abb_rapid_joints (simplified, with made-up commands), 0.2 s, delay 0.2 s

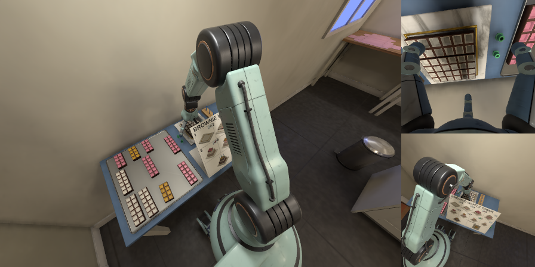R joints 12 30 105 11 30 -76, 498 -93 77, 14 4 -99, 57 82 11, 142, tips 0 -88 142, 77 44 143, -76 44 143. Torso joints 279. Base. Camera 31 166 700, 48 -36 -80, -60 -80 0
MoveAbsJ [11.9,30.1,105.1,10.6,30.3,-75.6], v10, fine, tool0;
g_MoveTo 142.1;
Set_thumb [0.0,-88.3,142.4];
Set_index [76.5,44.3,142.6];
Set_middle [-76.0,43.8,143.2];
Set_torso [278.5];
Set_base [0.0,0.0,0.0];

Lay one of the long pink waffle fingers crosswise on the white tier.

MoveAbsJ [1.3,29.6,105.3,13.0,34.9,-52.1], v400, fine, tool0;
Set_thumb [0.0,-88.7,142.5];
Set_index [77.4,44.9,142.2];
Set_middle [-76.3,43.9,143.1];
